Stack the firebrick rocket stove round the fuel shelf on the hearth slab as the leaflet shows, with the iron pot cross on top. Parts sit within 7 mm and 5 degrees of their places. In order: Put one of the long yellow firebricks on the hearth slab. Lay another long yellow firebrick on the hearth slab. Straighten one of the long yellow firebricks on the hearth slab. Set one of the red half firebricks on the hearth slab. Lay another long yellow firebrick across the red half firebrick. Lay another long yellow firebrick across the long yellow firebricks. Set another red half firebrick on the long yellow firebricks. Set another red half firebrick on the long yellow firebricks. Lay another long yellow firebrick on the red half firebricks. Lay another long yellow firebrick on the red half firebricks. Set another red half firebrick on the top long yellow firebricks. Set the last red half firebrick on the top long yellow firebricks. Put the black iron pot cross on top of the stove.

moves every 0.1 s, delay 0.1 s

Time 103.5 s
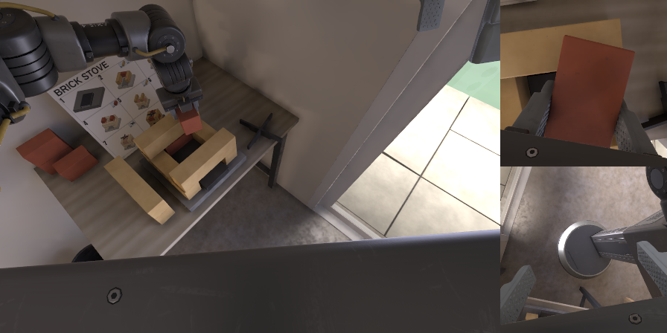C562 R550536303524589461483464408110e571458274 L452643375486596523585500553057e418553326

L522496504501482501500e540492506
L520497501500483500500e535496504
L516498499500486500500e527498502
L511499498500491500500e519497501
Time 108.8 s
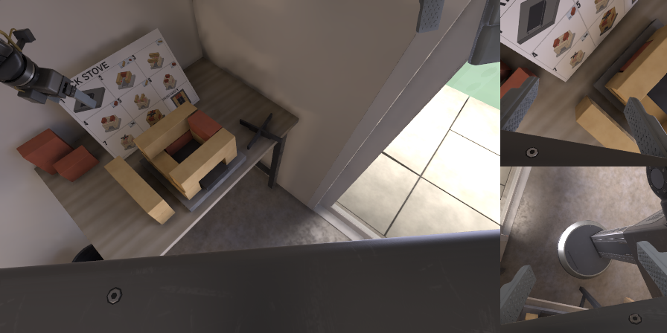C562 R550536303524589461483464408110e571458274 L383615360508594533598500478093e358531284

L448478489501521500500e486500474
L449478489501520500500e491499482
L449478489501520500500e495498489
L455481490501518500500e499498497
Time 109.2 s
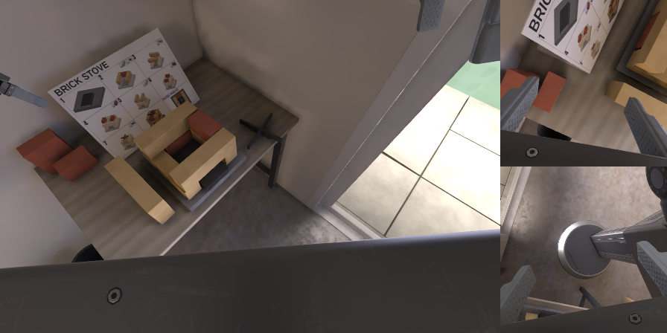C562 R550536303523589461483464408110e571458274 L362606355517594531587500451093e352530274

L461484491501515500500
L472488494500511500500
L482492496500508500500
L493496499
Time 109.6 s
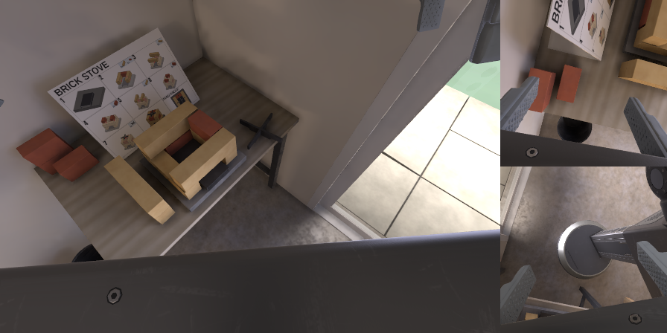C562 R550536303524589461483464408110e571458274 L348600352524593528576500435093e353528274

L498499500500501501500
L500500500
hold
hold
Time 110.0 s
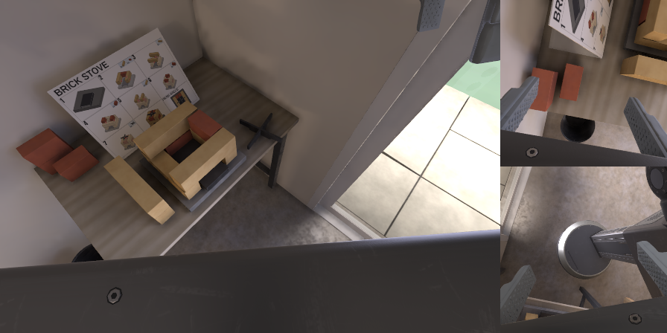C562 R550536303524589461483464408110e570458274 L347600352524593527575500434093e353528274

hold
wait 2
L501500501
hold
L500500500
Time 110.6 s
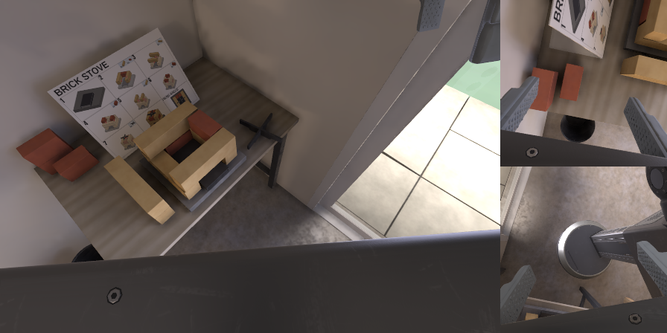C562 R550536303524589461483464408110e570458274 L347600352524593527575500434093e353528275

hold
hold
R500502500 L500502500
R500507500e501507501 L500507500e500506501
R501515500e500515500 L500514500e500514500
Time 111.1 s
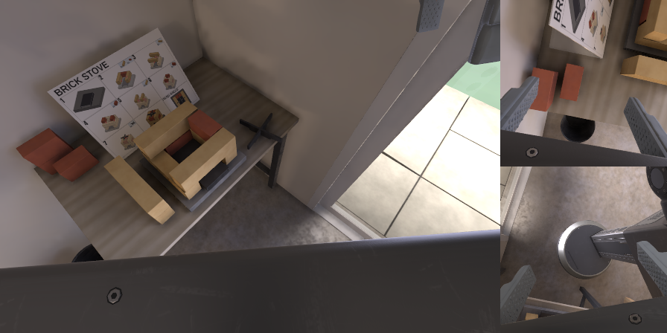C562 R550536303524589461483465408110e571458274 L347601352524593527575500434093e353528275

R501522500e501522500 L501522500e500522500
R500528500e506525505 L500528500e499526500
R499527500e507525506 L500528500e499525500
R500525500e504524503 L500524500e500523500
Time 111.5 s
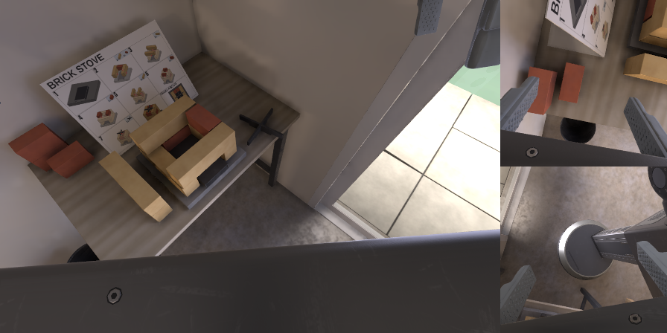C562 R550537303524589461483464408110e572458275 L347602352524593527575500434093e353527275

R501522500e500522499 L501521500e500522500
R501521499e499521498 L501520500e500521500
R500521499e500522500 L500521499e500522500
R500522500e500523500 L500522500e500522500
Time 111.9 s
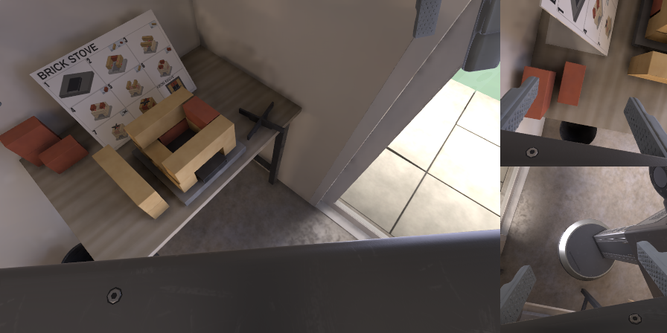C562 R550538303524589461483464408110e573458276 L347602352524593527575500434093e353528275

R500522500e499522499 L500522500e500522500
R500521500e498522498 L501521501e501522501
R500517500e493520494 L500517500e501520501
R500510500e492514493 L500510499e501514500
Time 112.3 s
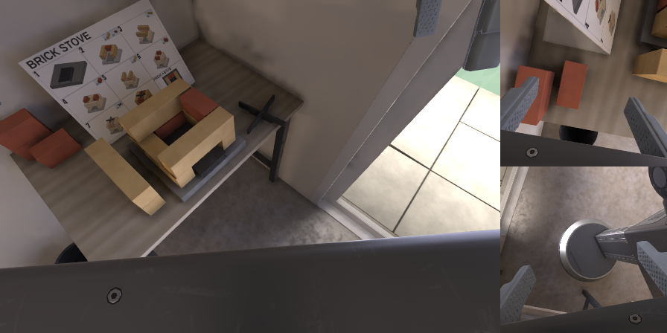C562 R550537303524589461483464408110e573458276 L347602352524593527575500434093e353528274

R500504499
hold
hold
hold
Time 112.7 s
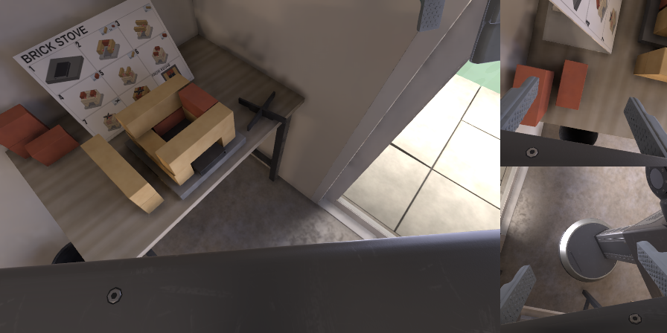C562 R550536303524589461483465408110e571458274 L347600352524593528575500434093e353528275

hold
L500506500
L500514500
L500528500
